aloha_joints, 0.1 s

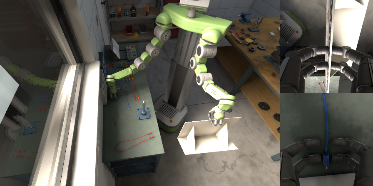R joints 23 30 7 48 148 103 84, 558 -395 -3, 0 0 -100, 75 66 0, 22, tips 18 -19 130, 18 19 130, -18 19 130, -18 -19 130. L joints 46 -18 88 46 111 158 -69, 366 493 240, 0 1 -100, 70 72 1, 0, tips 18 13 129, 18 -2 128, -18 -2 129, -18 13 130. Torso joints 763. Base. Camera 1126 437 1250, -48 -41 -78, -64 77 -1
[0.805, -0.313, 1.544, 0.811, 1.939, 2.760, -1.210, 0.00, 0.018, 0.013, 0.129, 0.018, -0.002, 0.128, -0.018, -0.002, 0.129, -0.018, 0.013, 0.130, 0.394, 0.527, 0.119, 0.842, 2.584, 1.791, 1.468, 0.18, 0.018, -0.019, 0.130, 0.018, 0.019, 0.130, -0.018, 0.019, 0.130, -0.018, -0.019, 0.130, 0.763, 0.000, 0.000, 0.000]

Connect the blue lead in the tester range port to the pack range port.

[0.803, -0.313, 1.544, 0.814, 1.938, 2.760, -1.208, 0.00, 0.018, 0.003, 0.122, 0.018, 0.014, 0.115, -0.018, 0.015, 0.113, -0.018, -0.005, 0.118, 0.394, 0.536, 0.108, 0.829, 2.592, 1.774, 1.474, 0.18, 0.018, -0.020, 0.131, 0.018, 0.020, 0.130, -0.018, 0.020, 0.130, -0.018, -0.020, 0.131, 0.762, 0.000, 0.000, 0.000]
